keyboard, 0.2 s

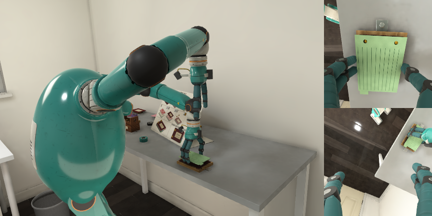R 115 214 825, 0 100 1, 28 -1 96, 126, tips 0 -75 146, 12 74 147, -12 74 147. L 115 499 1062, -3 100 -2, 74 4 67, 83, tips 0 53 145, 12 -48 147, -12 -47 147. Base. Camera 539, -1 24 97, 100 6 0

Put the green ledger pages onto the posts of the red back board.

L> d1 f2 x15
